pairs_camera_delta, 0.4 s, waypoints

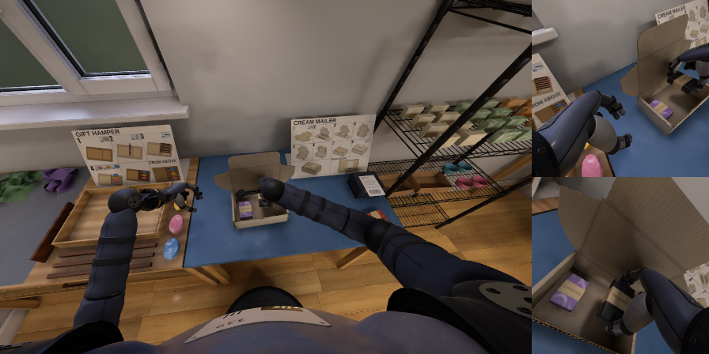R -6 81 740, 0 62 78, -13 -78 61, 76, tips 15 3 125, 23 94 126, 6 94 125, -10 42 56, -22 42 51. L -258 96 655, 42 59 69, -10 79 -61, 36, tips 15 -21 124, 23 -72 125, 6 -72 125, -10 -40 66, -21 -39 59. Base. Head -5 52. Camera 754, 0 -61 -79

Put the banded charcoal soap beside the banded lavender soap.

R: position x=-24 y=+12 z=+16 rotation rx=+0.0 ry=-1.0 rz=-0.8 grip=-15 thumb thumb_x=+1 thumb_y=+27 thumb_z=-2 index index_x=-1 index_y=-13 index_z=+1 middle middle_x=+0 middle_y=-14 middle_z=-1 ring ring_x=+0 ring_y=-1 ring_z=+1 little little_x=+0 little_y=+0 little_z=+0 | L: position x=+0 y=+0 z=+1 rotation rx=+0.3 ry=+0.1 rz=+0.3 grip=+1 thumb thumb_x=+0 thumb_y=+0 thumb_z=+0 index index_x=+0 index_y=+1 index_z=+0 middle middle_x=+0 middle_y=+0 middle_z=+0 ring ring_x=+0 ring_y=+0 ring_z=+0 little little_x=+0 little_y=+0 little_z=+0 | base forward=+0 left=+0 turn_left=+0.0
